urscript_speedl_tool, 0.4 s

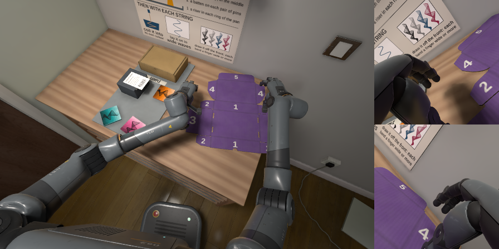R 352 698 511, -2 93 38, -1 -38 93, 81, tips 17 -5 124, 28 93 125, 6 91 125, -17 93 121. L 0 699 495, 7 97 25, -28 26 -93, 81, tips 17 4 123, 28 -93 125, 6 -93 124, -17 -94 121. Base. Camera 1636, -3 89 45, 100 3 0

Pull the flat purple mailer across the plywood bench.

speedl(in_tool([-0.046, 0.054, 0.052, -0.13, 0.02, -0.04]), a=5) # right
rq_move(85) # right
set_thumb([0.000, 0.016, -0.002]) # right
set_index([-0.001, -0.010, -0.002]) # right
set_middle([0.000, -0.007, 0.000]) # right
set_ring([-0.001, -0.013, 0.000]) # right
speedl(in_tool([0.041, -0.078, 0.065, 0.09, 0.00, 0.05]), a=5) # left
rq_move(87) # left
set_thumb([0.000, -0.025, 0.000]) # left
set_index([-0.001, 0.018, 0.000]) # left
set_middle([0.000, 0.012, 0.000]) # left
set_ring([0.000, 0.011, 0.000]) # left
set_base([0.000, 0.000, 0.000])
